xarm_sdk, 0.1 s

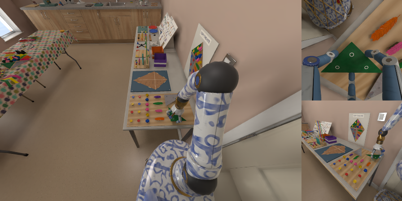R 422 80 809, 0 1 -100, 85 53 1, 74, tips 0 -45 146, 39 22 147, -38 22 147. Base. Camera 11 170 1519, 58 15 -80, 25 -97 0
arm.set_servo_cartesian([421.6, 80.2, 809.0, 179.7, -0.4, 122.1])
arm.set_gripper_position(441)
arm.move_thumb(0.0, -45.4, 146.4)
arm.move_index(39.1, 22.4, 146.8)
arm.move_middle(-38.3, 22.1, 146.8)
base.move(0.0, 0.0, 0.0)

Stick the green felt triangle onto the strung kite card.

arm.set_servo_cartesian([421.6, 80.3, 819.8, 179.8, -0.5, 122.1])
arm.set_gripper_position(352)
arm.move_thumb(0.0, -43.2, 146.8)
arm.move_index(36.2, 20.6, 146.5)
arm.move_middle(-35.1, 20.3, 146.4)
